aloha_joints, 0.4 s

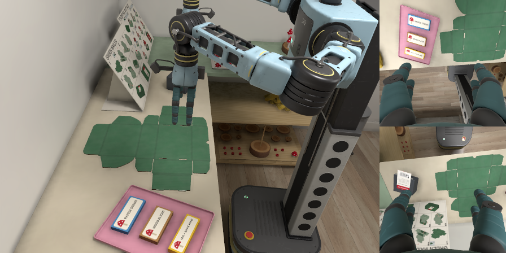R joints 98 36 -87 92 97 -97 -33, 498 -140 1104, 0 0 -100, 0 100 0, 112, tips 19 -66 131, 19 66 131, -19 66 131, -19 -66 131. L joints 98 65 -88 101 95 -99 126, 472 317 1095, 0 0 -100, 0 -100 0, 112, tips 19 66 131, 19 -66 131, -19 -66 131, -19 66 131. Torso joints 760. Base. Camera 420 1026 1558, 4 -80 -60, -100 -8 5
[1.712, 1.134, -1.536, 1.761, 1.662, -1.719, 2.206, 1.00, 0.019, 0.066, 0.131, 0.019, -0.066, 0.131, -0.019, -0.066, 0.131, -0.019, 0.066, 0.131, 1.715, 0.633, -1.523, 1.608, 1.692, -1.700, -0.584, 1.00, 0.019, -0.066, 0.131, 0.019, 0.066, 0.131, -0.019, 0.066, 0.131, -0.019, -0.066, 0.131, 0.760, 0.000, 0.000, 0.000]

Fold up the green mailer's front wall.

[1.716, 1.143, -1.533, 1.778, 1.664, -1.722, 2.214, 1.00, 0.019, 0.066, 0.131, 0.019, -0.066, 0.131, -0.019, -0.066, 0.131, -0.019, 0.066, 0.131, 1.718, 0.643, -1.520, 1.627, 1.695, -1.701, -0.575, 1.00, 0.019, -0.066, 0.131, 0.019, 0.066, 0.131, -0.019, 0.066, 0.131, -0.019, -0.066, 0.131, 0.760, 0.079, 0.023, 0.066]
